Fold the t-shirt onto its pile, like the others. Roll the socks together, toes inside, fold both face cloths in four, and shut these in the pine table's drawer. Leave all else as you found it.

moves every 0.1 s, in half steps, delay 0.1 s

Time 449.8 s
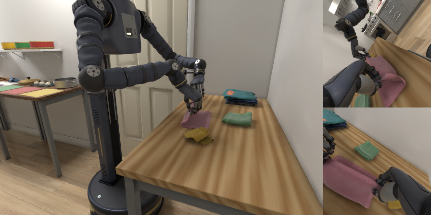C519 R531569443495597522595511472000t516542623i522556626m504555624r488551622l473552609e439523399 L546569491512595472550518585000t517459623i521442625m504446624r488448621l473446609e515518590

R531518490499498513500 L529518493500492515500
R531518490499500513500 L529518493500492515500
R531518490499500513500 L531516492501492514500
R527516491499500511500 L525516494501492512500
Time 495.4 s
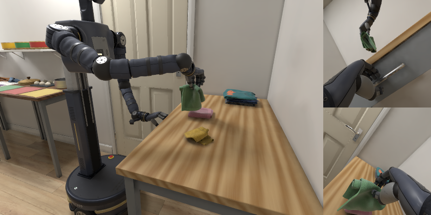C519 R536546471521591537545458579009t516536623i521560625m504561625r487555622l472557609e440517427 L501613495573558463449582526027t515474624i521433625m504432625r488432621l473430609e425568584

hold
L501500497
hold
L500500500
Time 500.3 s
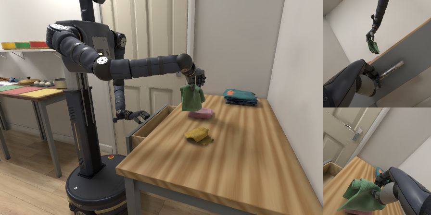C519 R537547470520591537545458579009t516536623i521560625m504561625r487555622l472557609e440517427 L471614507573558463449582527000t516458622i519444624m505445624r488444622l472442609e409564599

L453494517
L460494514500502500500
L464494513
L466494511499502503500
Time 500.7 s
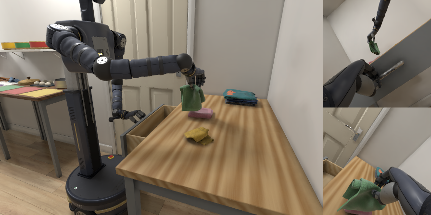C519 R536547470520591537545458579009t516536623i521560625m504561625r487555622l472557609e440517427 L464614510573558463449582527000t516458622i519444624m505445624r488444622l472442609e406563602

L466494511
L466494511
L471494509
hold
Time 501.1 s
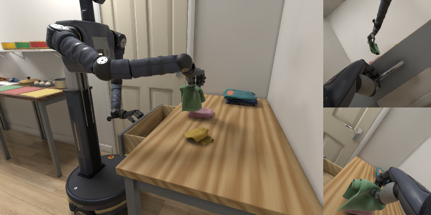C519 R537547470520591537545458579009t516536623i521560625m504561625r487555622l472557609e440517427 L461614512572559462448581527000t516458622i519443624m505445624r488445621l472442609e405562603

hold
L481494506
L477494507
L473494508
L471494509
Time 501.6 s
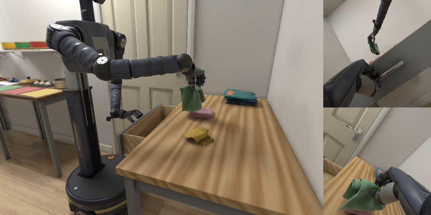C519 R537547470520591537545458579009t516536623i521560625m504561625r487555622l472557609e440517427 L460614512572558462448581527000t516458622i519443624m505445624r488445621l472442609e404562604

L471494509
L469494509
L469494509
L469494509
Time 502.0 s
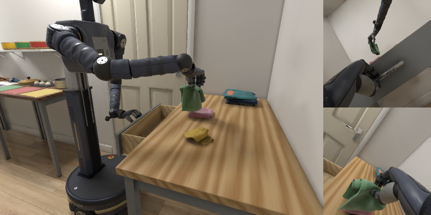C519 R537547470520591537545458579009t516536623i521560625m504561625r487555622l472557609e440517427 L457614513572558462448581527000t516458622i519443624m505445624r488445621l472442609e403562605

L471494509
L471494509
L471494509
L469494509
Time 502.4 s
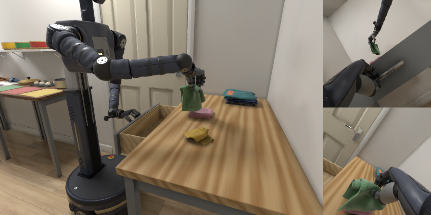C519 R537547470520591537545458579009t516536623i521560625m504561625r487555622l472557609e440517427 L455614514572558462448581527000t516458622i519443624m505445624r488445621l472442609e402561605

L469494509
L471494509
L471494509
L469494509
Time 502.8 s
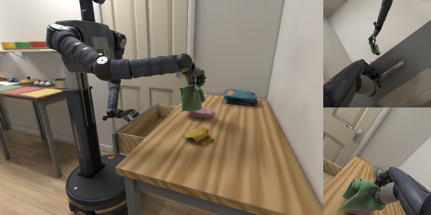C519 R537547470520591537545458579009t516536623i521560625m504561625r487555622l472557609e440517427 L453614515572558462448581527000t516458622i519444624m505445624r488445621l472442609e402561606

L469494509
L469494509500502500500
L469494509
L469494509
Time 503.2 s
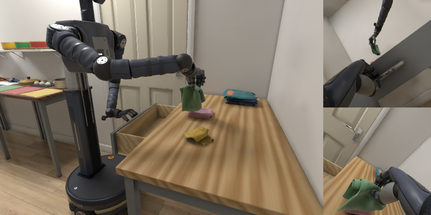C519 R537547470520591537545458579009t516536623i521560625m504561625r487555622l472557609e440517427 L451614516572558462449581528000t516458622i519443624m505445624r488445621l472442609e401560607

L471494509
L471494509
L471494509
L469494509
